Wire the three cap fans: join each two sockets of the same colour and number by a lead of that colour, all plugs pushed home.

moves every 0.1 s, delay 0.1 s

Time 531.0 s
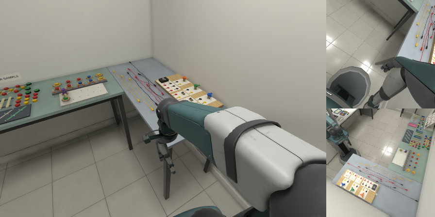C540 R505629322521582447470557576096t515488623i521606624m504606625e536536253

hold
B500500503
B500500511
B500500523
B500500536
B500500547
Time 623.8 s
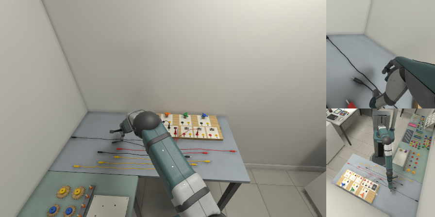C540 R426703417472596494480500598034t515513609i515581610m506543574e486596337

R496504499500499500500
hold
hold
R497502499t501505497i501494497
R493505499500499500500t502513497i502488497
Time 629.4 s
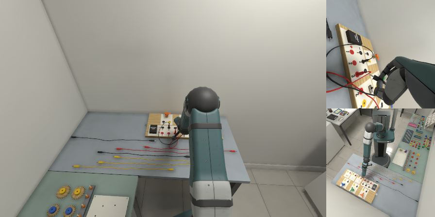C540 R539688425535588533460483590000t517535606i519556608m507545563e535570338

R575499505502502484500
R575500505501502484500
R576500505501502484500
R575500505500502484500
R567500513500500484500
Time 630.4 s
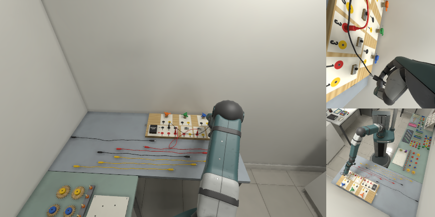C540 R592689446568563537452500588000t517535606i519556608m507545563e553590345

R468512545500494500500
R475521531500495500500
R484527517
R491527508
R495520502t502509496i502492495
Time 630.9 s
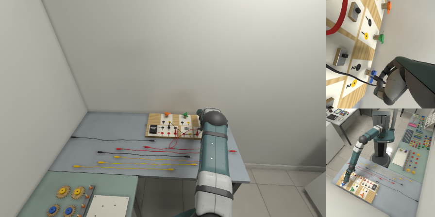C540 R582698463566563542446501584000t517535606i519556608m507545563e549608351

Rt501505498i501495497
R498502500t501504498
hold
hold
hold
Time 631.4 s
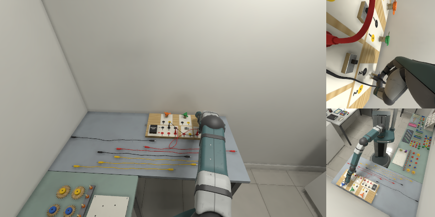C540 R581702463565563542445500584001t517535606i519556608m507545563e549610351

R499499500
R498500500
hold
hold
hold
R502503500500503504500
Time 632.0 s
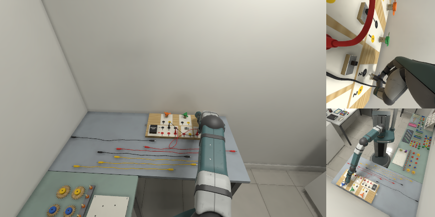C540 R580702463565563543445500584001t517535606i519556608m507545563e549610351

R503507500501505507500
R503508500
R501507500500501502500
R499506500
R498505500
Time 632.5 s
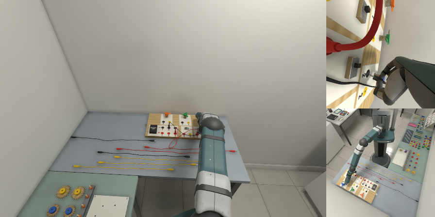C540 R581705463563567540449496586001t517535606i519556608m507545563e549613352

R499503500
R499502499
R498501499
R497501498
R496500497501500500500
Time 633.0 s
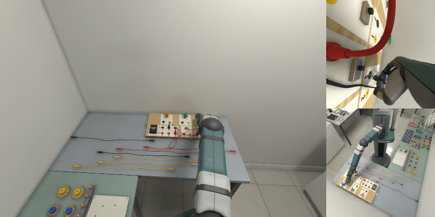C540 R580706463563567540449496586001t517535606i519556608m507545563e549614352

R494500496501500501500
R493500496500501503500t500506498i501494497
R493501496498502505500t500507497i501493496
R497503498498502504500t501508496i502492495
R500504500t502509496i502491495
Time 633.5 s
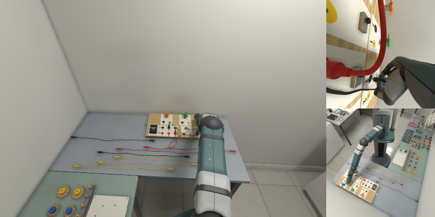C540 R577706461560570539451494587001t516535606i519556608m507545563e548611352

Rt502510495i502490494
Rt502511495
Ri502489494
hold
hold
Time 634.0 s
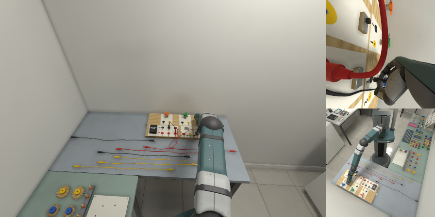C540 R578707461560570538451494587000t516535606i521556609m507545563e548612352

hold
Rt503513493i499487491m500500501
R501500499t504521486i501480484
R501502499t505526482i502476479
R501503499t505524483i503476480
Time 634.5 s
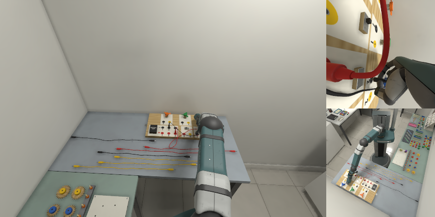C540 R578707461560571538451494587000t515536606i519557609m507545563e548612352

R500505500t506521486i504478483m500500498
R500508500t505518489i504481486
R500510499t506520488i505479484m500500499
R500511499t506523485i506477482
R500511500t506525483i506475480
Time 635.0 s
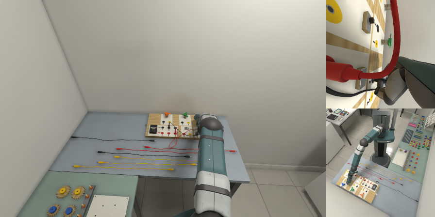C540 R578709461560570539451494587000t516536606i518557609m507545562e549614352

R501510500t506526481i507474478
hold
hold
R501504500t503514492i503485491
R501500500t500499500i500499500
Rt500498500i500502500
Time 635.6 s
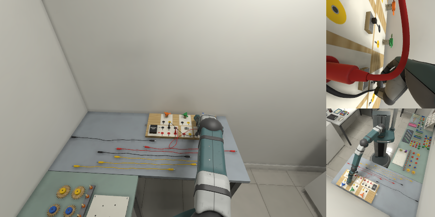C540 R578710461560570538451494587000t516536606i519557609m507545562e549614352

R501500500500500501500t500496500i499504500
R501498501499502503500t500492501i499509499m500499503
R501496501497504506500t501492502i499509499m500499506
R501494502494506510500t501497500i499505499m500500507
R501493502493509514500i500501500m500500506
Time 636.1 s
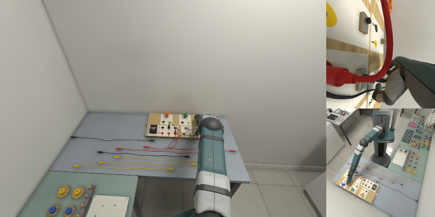C540 R578709461555577532456494590013t517527607i517566608m507544567e549613352

R501496501494511516500i500499500m500500507
R501499501495512515500i500499500m499500508
R501501501496510512500m499500508
R501501501498507508500
R501502501499504504500m500501505
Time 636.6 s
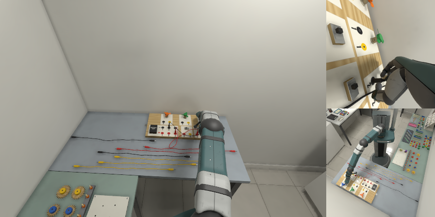C540 R577708460541590517474494596010t517529606i517566608m506542574e550615352

Rm500502505
R501502501
hold
R500500501t499493501i499506500m500503504
R497492499t499487504i498515503
R493481497499500501500t498487503m500503503
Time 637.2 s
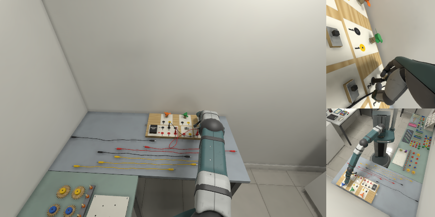C540 R577708460540590516475493597015t517525606i517569608m506543575e550613352

R494471494499504505500t499490502
R498467490498510510500m500500498
R505466487498518516500t500498500m500499497
R513469484497523520500m500498497
R522474473497522516500
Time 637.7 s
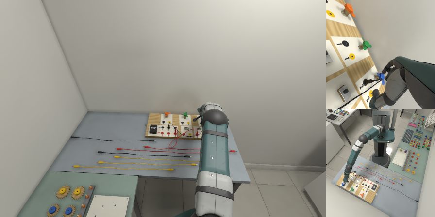C540 R576693455525596509494493600034t515513609i515580611m506545576e551596348

R529479461497516509500m500499499
R535488449498504498500
R539498441498494488500
R540505438498489482500
R541508438497490482500
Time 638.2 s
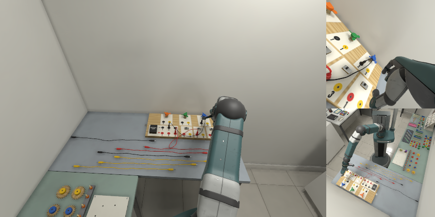C540 R593687431525597503506496600034t515513609i515580611m506543575e558577337

R539513441497492484500
R537521446497495487500
R532531454497499491500
R528537462498503496500
R521534471499504499500
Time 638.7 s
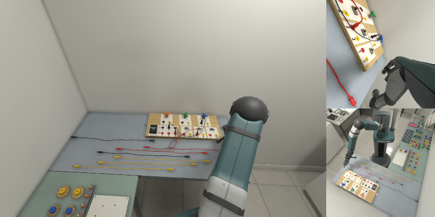C540 R611697404546589502497499600034t515513609i515580611m506543575e567577332

R515526480500504499500
R508514489
R503505496
hold
hold
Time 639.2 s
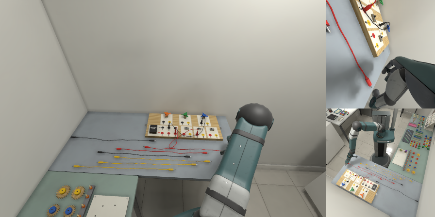C540 R616706397547588500502499600034t515513609i515580611m506543575e571581332

hold
R501502500500501501500t501505497i501494497
R502505500t502512497i502488497
R502508501499501502500t501512498
R502510501500502502500t501511499i501493499
R502512501500503502500i501495500
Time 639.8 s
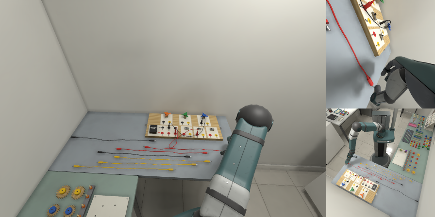C540 R617709397545589498504500600016t517525607i517569608m506543575e572583333

R502513501500502502500t500501500i500498499
R502513501500502501500t500503497i502489495m500500497
R501512500500501501500t500499500i500498500m500500499
R500512500t500501500i499501501
R500511500t501509498i501493499m500500499
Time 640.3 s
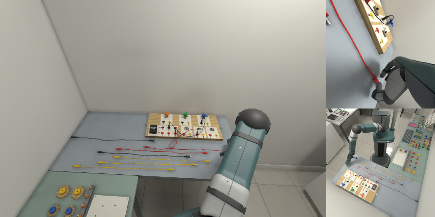C540 R618716397543590497506500600010t517529606i518563607m506543573e574589335

R500510500t501500501i500500501m500500501
R500508500t501499501i500501501
Rt500496502
hold
Rt500498501i499503502
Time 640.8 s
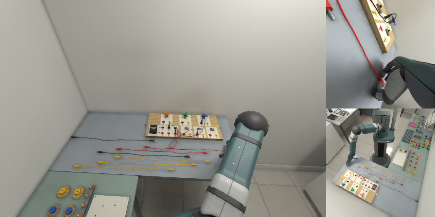C540 R618718398543590497506500600007t517531606i518562607m506543574e574591336

Ri499503502
Rt500503501i500497502
Ri500496501
Rt500504500
Rt500503500i500495500
Rt500503500
Rt500498500i500500501
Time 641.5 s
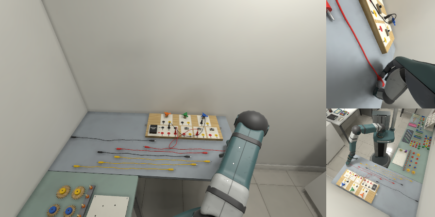C540 R618718398543590497506500600002t517534606i518558607m506543574e574591336

Rt501502498i501497498m500500499
Rt501506496i501494496m500500497
Rt502509495i502491495
Rt501508496i501492496m500500497
Rt501509496i502491496m500500497
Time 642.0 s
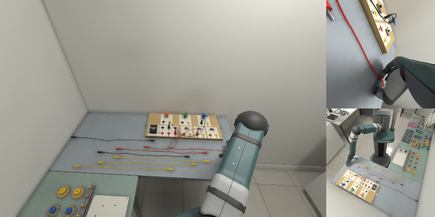C540 R618718398543590497506500600001t518535605i519558606m506543571e574591336

Rm500500497
Rm500500497
R500502499t501510496i501490496m500500497
R499493499
R498481499500500500500m500500497
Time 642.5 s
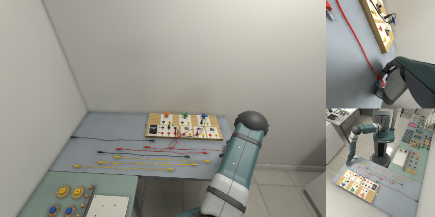C540 R618718398543590497506500600000t518535606i519557607m506543567e574590336

R488468500503502503500t501508496i502492496m500500497
R474462500505505506500t500505497i501495497
R459461502508507510500t500504498i501496498m500501498
R449463503510508513500t500505497i500495497
R442467503510509515500t501507496i501494496
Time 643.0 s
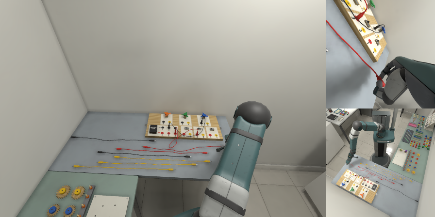C540 R605701398533594503514492599001t518535606i519557608m506544563e565573331

R439471502511509516500t501508496i502493496m500501500
R436477503511508517500t501509495i502492495
R433483504511508519500t501510495i502491495
R430490504510508520500
R429496504509507521500t501510495i501490494
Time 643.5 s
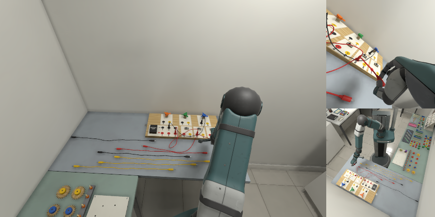C540 R572689400505598519534480592001t518535606i520557608m506545563e549562328

R428498504509507522500
R428499504508506523500
R427499504507506524500
R428500504506505524500
R428500505504505525500
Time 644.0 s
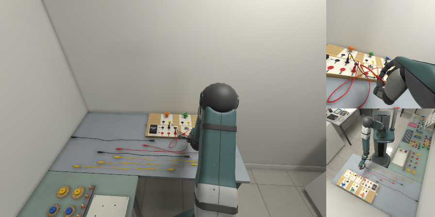C540 R534687402470589534551485585001t518535606i520557608m506545563e534563332

R433500509503505525500
R465503523502507519500
R502507538502509511500
R528508546501510505500
R539507545500509502500
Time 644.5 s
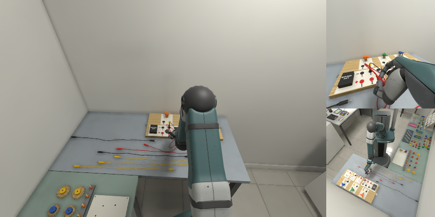C540 R516689414449574543564499577001t518535606i520557608m506545563e529570338

R542507542500508500500
R542510540500507500500
R534517530500505500500
R523524518500503499500
R512527507
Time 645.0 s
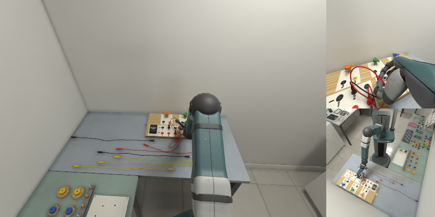C540 R534695434453574548572501569001t518535606i520557608m506545563e536582345

R506524502501501500500
R503515500t502507498i500492496
Rt501504499i499495497
hold
hold
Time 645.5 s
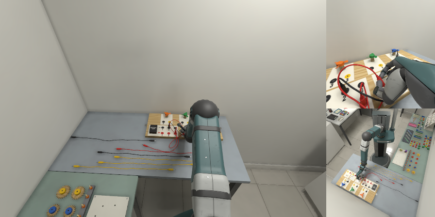C540 R536703435454573550573500568001t518535606i519557608m506545563e537588348

hold
hold
R500500500
hold
hold
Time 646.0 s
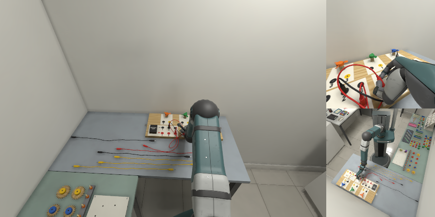C540 R536703435454574550573500568001t518535607i519557608m506545563e537588348

hold
R500501500507501501500
R500502501512502502500
R500505500510502502500
R500507500
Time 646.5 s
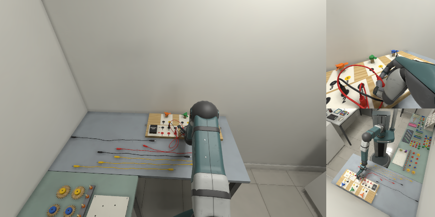C540 R536703435454567558574494566001t518535607i519557608m506545563e537592349

R500507500
R500506500i501495498
R500505500
R501504499
R501504499
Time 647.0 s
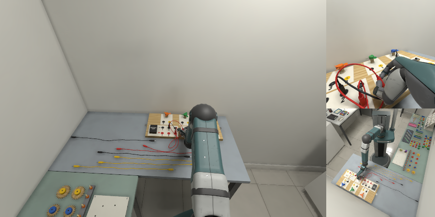C540 R536707435453566559575494566001t518535607i519557608m506545563e537595350

R501503499
R501502499
R502501498
R503501496500501500500
R504500495t499507497i501494497
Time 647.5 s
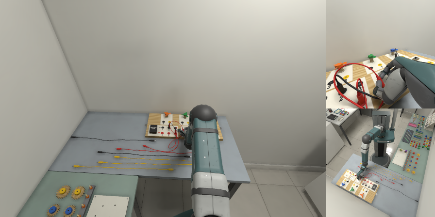C540 R537708435454566559575493566001t519535607i519556608m506545563e538596350

R504501495t499508496i501493496
R504501495499500500500t500509495i502492495
R503501496495498496500t500510495i502491495
R503501497491495493500t500511494i502490494
R501501499493496494500t499512494i501489494
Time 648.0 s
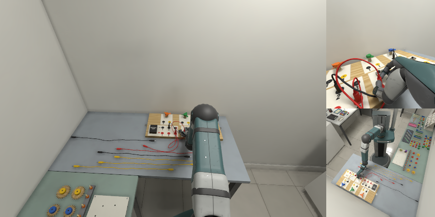C540 R538708433456570556574494567002t519534607i519557608m506545563e539593349

R500503500t500512494
Rt500511494i502490495
Rt500512493i502489494
hold
hold
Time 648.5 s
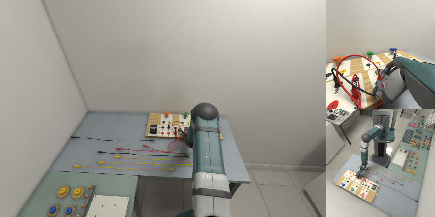C540 R539709432457574552572494569002t519534607i518557608m506545563e539593349

hold
hold
R501501500t501519489i504483489m500500501
R501502500t503527481i506476482
R500504500t503528479i506476480
R500506500i506475480
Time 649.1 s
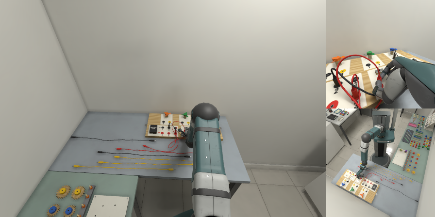C540 R539709433457574552572494569002t520534607i518556608m506545564e539593349

R500509500m500500499
R500510500
R499510500
R499510500
R499511500
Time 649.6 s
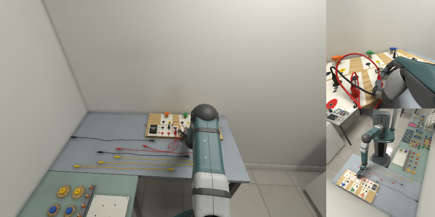C540 R539710433457573552572493569001t521535607i519557608m506545563e539595351

hold
R499511501
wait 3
R500504501
R500499501
R500498501499500500500
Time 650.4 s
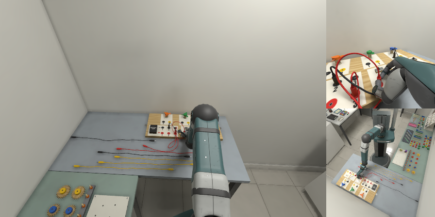C540 R539710432457574552572494569001t521535607i519556608m506545563e539594350

Rt501529478i506474479
hold
hold
R500501501t501526482i505477482m500500501
R500503501t499511494i502493494m500499505
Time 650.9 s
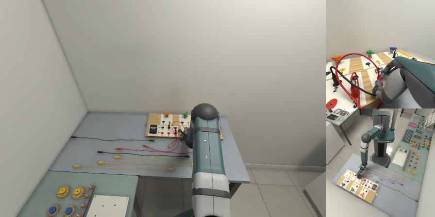C540 R539710432457574551572494569001t521535608i518556609m506545563e539594349

Rt496488501i498515501m500499508
Rt495479502i497524501m500501507
R500501501t494478503i495527502m500500506
R501497500t497485501i497514501m500499505
R504490494500501500500t499495500i499504501
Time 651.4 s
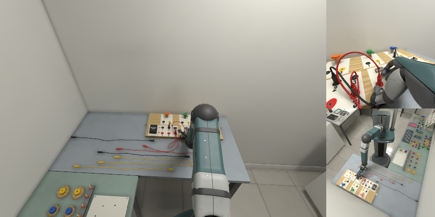C540 R539711432457574551572494569032t516516610i515580610m506544572e539594349

R508483489500501499500i500499500
R508476486497498495500i500498500
R503472487494493490500
R495472491490487484500
R489474495487481480500
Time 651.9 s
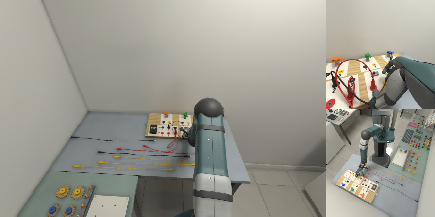C540 R542700427462581545567491573034t515513610i515580610m506543575e539580344

R485475498486478478500
R483475498487476479500
R477476494489477482500
R469479489491481488500
R456489481498494502500
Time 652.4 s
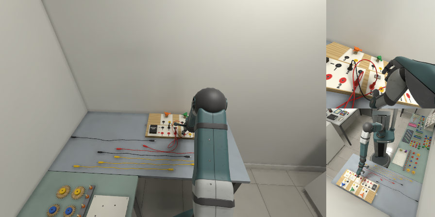C540 R533688423483597515530491595034t515513610i515580610m506543575e533567335

R445498474505507516500
R438505470509514525500
R438508470509514528500
R441517472506510526500
R446526475504505521500
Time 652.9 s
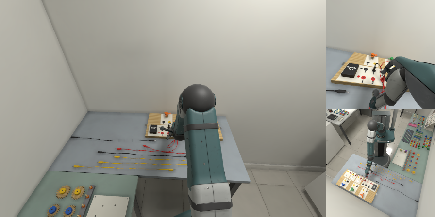C540 R504688410455585528544494589034t515513610i515580610m506543575e521567335

R454537479502500514500
R463542484501497507500
R473537489500496502500
R482527492500496500500
R490514496
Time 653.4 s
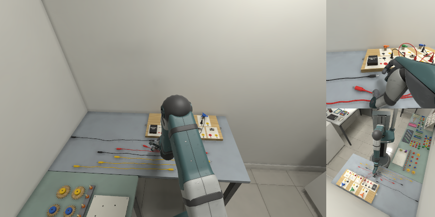C540 R485706401441575529544500590034t515513610i515580610m506543575e510583342

hold
hold
R500500500
R499501500t501505497i501494497
R495502502500499500500t502512497i502489497
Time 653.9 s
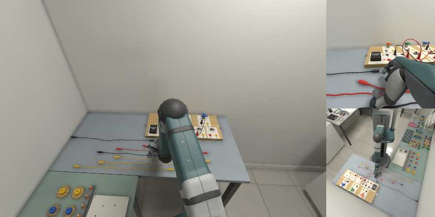C540 R483708400441575528542500591032t515514609i515579610m506543575e509584343

R490504505t502512497i502489498
R483507509500497500500t501510499i501492500
R478509512500496500500t501507500i501495500
R477511513500496500500t500501500i500498499m500500499
R478511511500497500500t500504497i502490495m500500497
